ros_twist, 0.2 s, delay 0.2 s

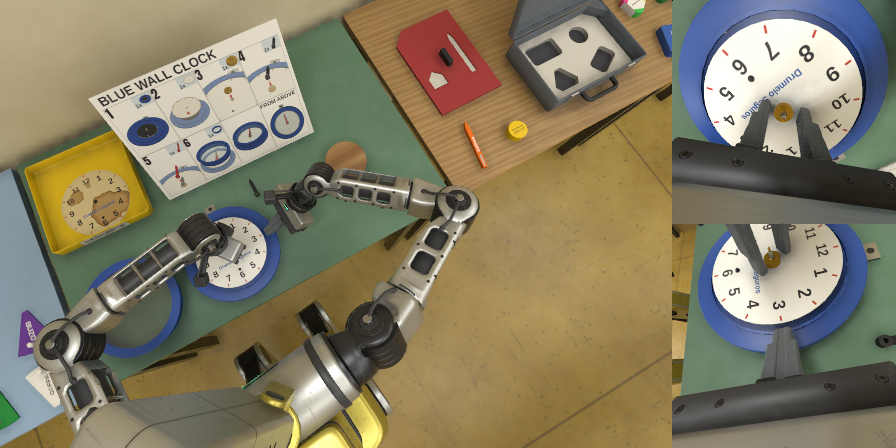R 383 -173 29, 6 71 -70, 100 -7 1, 0. L 393 -61 38, 0 0 -100, 86 51 0, 32. Base. Camera 114 -180 961, 19 -14 -97, -58 -81 0

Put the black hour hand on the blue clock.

right_twist: {linear: {x: -0.002, y: 0.001, z: 0.054}, angular: {x: 0.00, y: 0.00, z: 0.00}}
right_gripper: {position: 0.000}
left_twist: {linear: {x: 0.001, y: 0.001, z: 0.064}, angular: {x: 0.00, y: 0.00, z: 0.00}}
left_gripper: {position: 0.032}
cmd_vel: {linear: {x: 0.000, y: 0.000}, angular: {z: 0.00}}
